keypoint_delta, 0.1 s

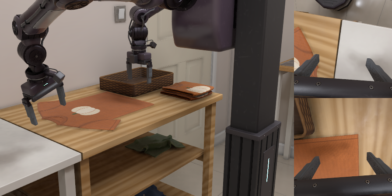R -38 400 1640, 0 100 0, 73 0 -68, 110. L -315 377 1122, 8 95 29, -58 28 -76, 110. Base. Camera 1341, 0 29 96, 100 1 0

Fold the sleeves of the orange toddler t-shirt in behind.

R500500500 L511529522506504525523486502 B500500500
